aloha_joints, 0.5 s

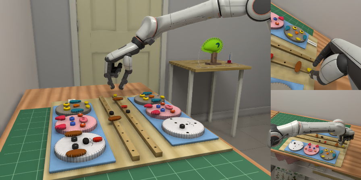R joints 44 37 69 19 48 -61, 685 -460 75, 8 -1 -100, 97 -22 8, 5, tips 22 47 176, 23 84 177, 9 62 105, -14 57 94, -31 56 85. Torso joints 270. Base. Camera 909 497 321, -30 -92 -26, -95 31 1
[0.762, 0.642, 1.203, 0.324, 0.845, -1.068, 0.04, 0.022, 0.047, 0.176, 0.023, 0.084, 0.177, 0.009, 0.062, 0.105, -0.014, 0.057, 0.094, -0.031, 0.056, 0.085, 0.270, 0.000, 0.000, 0.000]

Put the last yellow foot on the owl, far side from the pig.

[0.758, 0.653, 1.204, 0.347, 0.817, -1.071, 0.05, 0.022, 0.047, 0.176, 0.022, 0.087, 0.178, 0.009, 0.062, 0.105, -0.014, 0.057, 0.094, -0.030, 0.056, 0.085, 0.270, 0.000, 0.000, 0.000]
